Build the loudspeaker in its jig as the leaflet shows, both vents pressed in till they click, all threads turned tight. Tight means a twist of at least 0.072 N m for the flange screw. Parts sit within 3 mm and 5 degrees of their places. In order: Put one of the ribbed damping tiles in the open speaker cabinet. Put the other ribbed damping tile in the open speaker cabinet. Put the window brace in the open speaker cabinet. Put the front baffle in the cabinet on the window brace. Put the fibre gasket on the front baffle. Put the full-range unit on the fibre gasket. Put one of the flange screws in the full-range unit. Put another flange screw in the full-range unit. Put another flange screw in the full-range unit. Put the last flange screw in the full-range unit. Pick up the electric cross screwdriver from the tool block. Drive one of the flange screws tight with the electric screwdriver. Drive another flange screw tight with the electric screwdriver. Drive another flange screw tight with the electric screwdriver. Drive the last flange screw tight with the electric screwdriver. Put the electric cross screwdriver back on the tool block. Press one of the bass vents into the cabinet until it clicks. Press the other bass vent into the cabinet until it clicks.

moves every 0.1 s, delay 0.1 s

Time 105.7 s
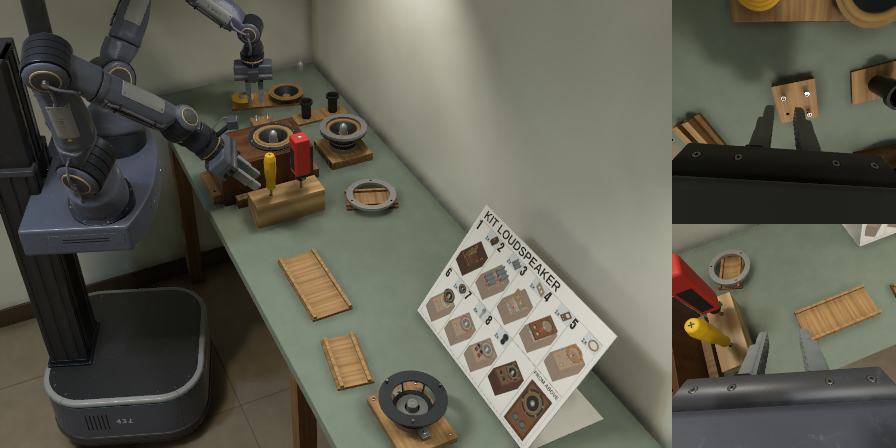C540 R458777622568573508512500401036e364684591 L443811766500600499600500509023e382703772

hold
hold
hold
L499509499
L499518499
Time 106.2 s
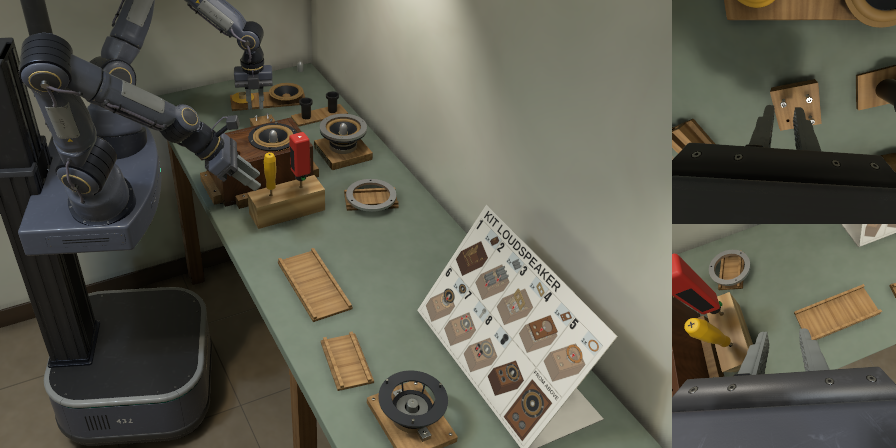C540 R457777622568573508512500401036e363684591 L442815766500600500600500509023e383705772

L499519499
L499513500
L499506500
hold
hold
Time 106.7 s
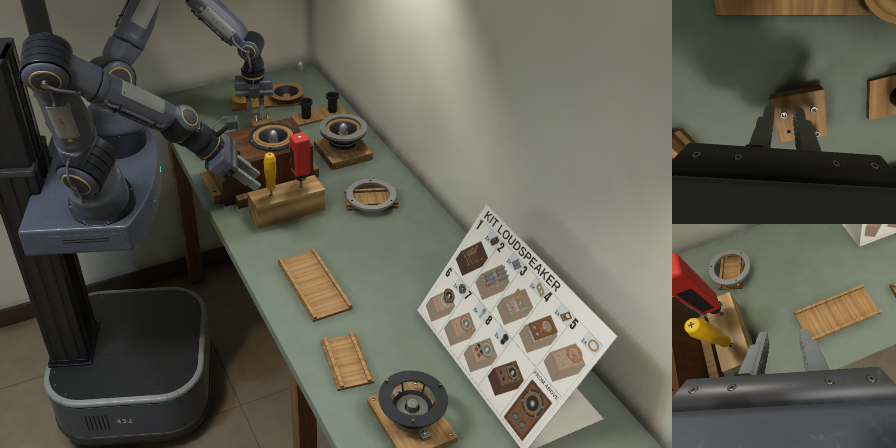C540 R457777622568573508512500401036e363684591 L442821766500600500600500509023e386708774

L499499499500500500477
hold
hold
hold
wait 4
L500487500
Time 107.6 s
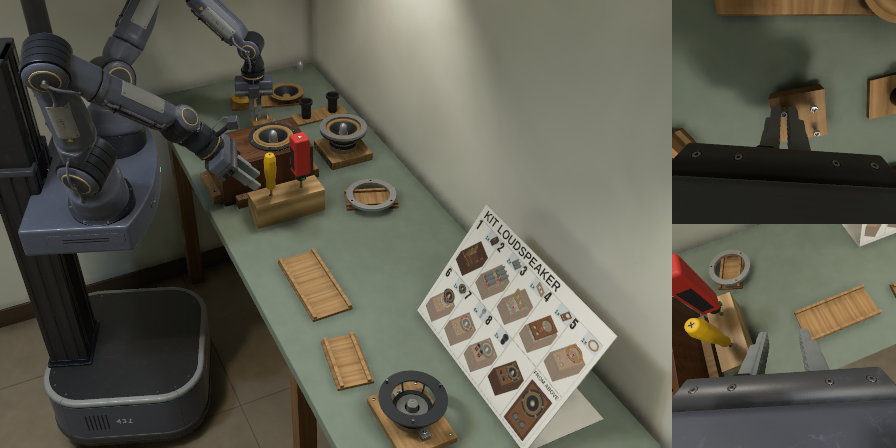C540 R457777622568573508512500401036e363684591 L442821766500600500600500509008e386708773

L500474500
L499461500
L499454498
L501451491
L503452482500501500500
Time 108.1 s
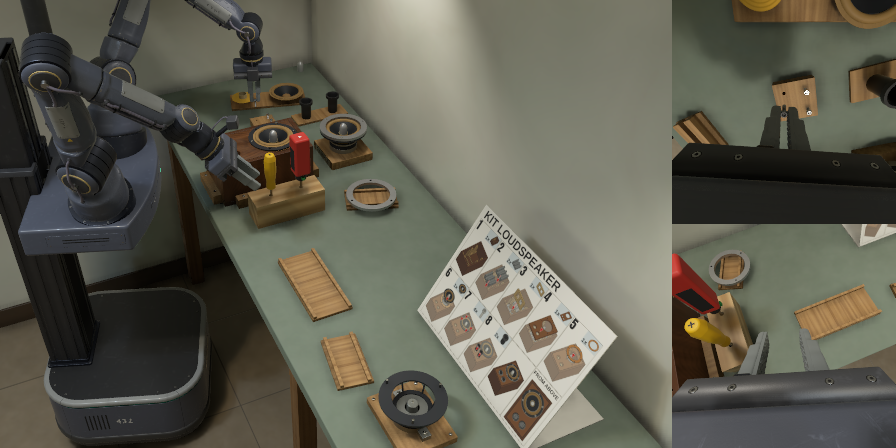C540 R457777622568573508512500401036e363684591 L443804766501600500600499509008e379701770

L505465468500502501500
L508476456500503500500
L510485451500503500500
L510488449500503500500
L510490449500503500500
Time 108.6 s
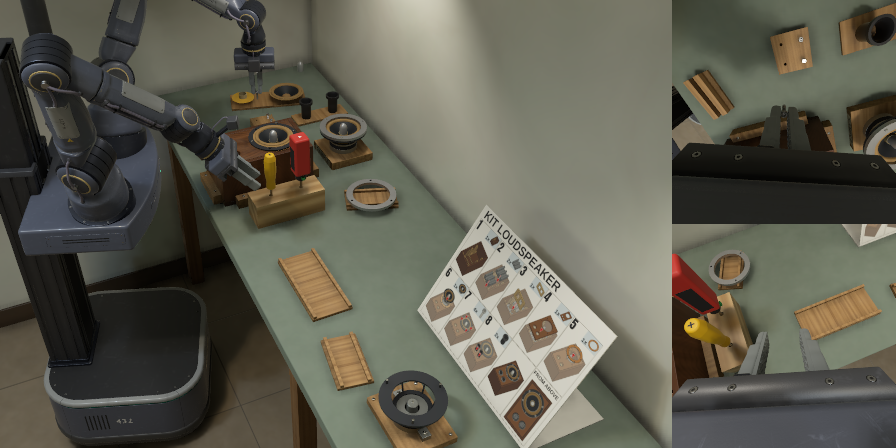C540 R457777622568573508512500401036e364684591 L447789746500600500600500505008e378695763

L510490449500503500500
L510489448499503500500
L509489449499503500500
L509490449500504500500e524506486
L509491450500504500500
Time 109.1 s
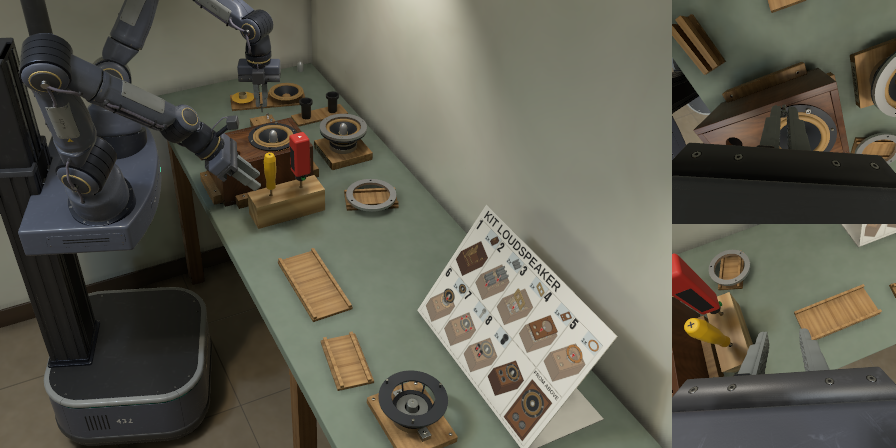C540 R457777622568573508512500401036e363684591 L452784719500600500600500499008e388696756

L510493448500503500500
L510497449499503499500
L509505451499503499500
L508512457500503500500
L506517472500502500500
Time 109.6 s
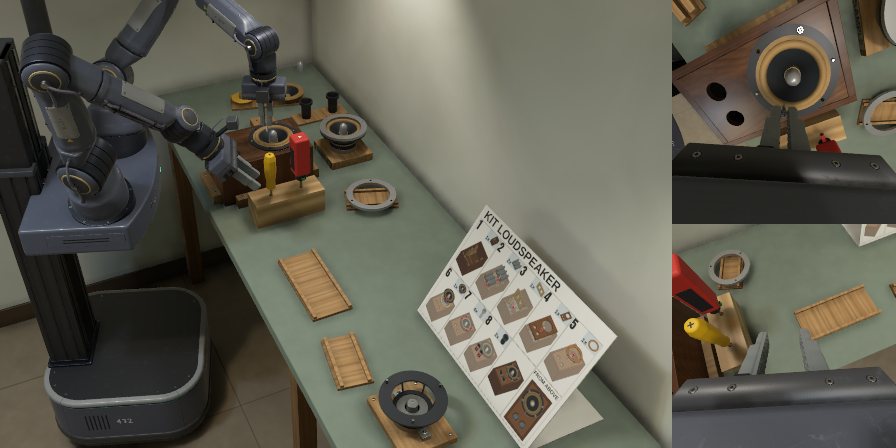C540 R457777622568573508512500401036e363684591 L458783692500600500600500493008e402700745

L502518488
L499512497
hold
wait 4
L500500502
hold
